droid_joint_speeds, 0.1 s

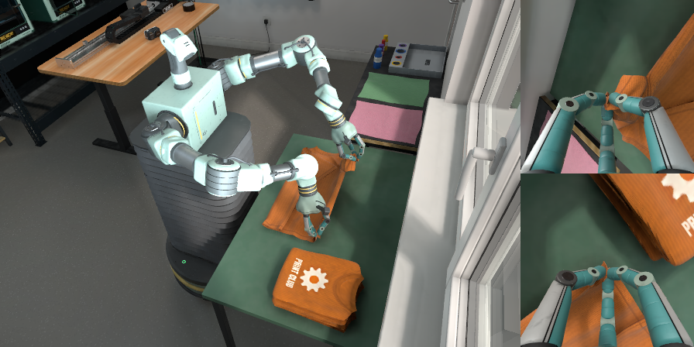R joints 102 27 -118 90 -127 89 15, 602 -219 51, 26 -27 -93, -90 -42 -13, 2, tips 0 -11 145, 6 4 144, -7 5 144. L joints 108 24 -116 91 -121 70 -69, 648 119 123, 48 -2 -88, -47 -85 -24, 4, tips 0 11 144, 8 -5 144, -8 -5 144. Torso joints 249. Base. Camera 842 -1000 1094, -35 64 -68, 91 40 -9

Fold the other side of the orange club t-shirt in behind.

[0.03, 0.08, -0.02, 0.30, -0.27, -0.03, 0.35, 1.00, 0.000, 0.000, 0.000, 0.000, 0.000, 0.000, 0.000, 0.000, 0.000, 0.13, 0.12, -0.02, 0.44, -0.18, 0.10, 0.30, 1.00, 0.000, 0.000, 0.000, 0.000, 0.000, 0.000, 0.000, 0.000, 0.000, 0.000, 0.000, 0.000, 0.00]
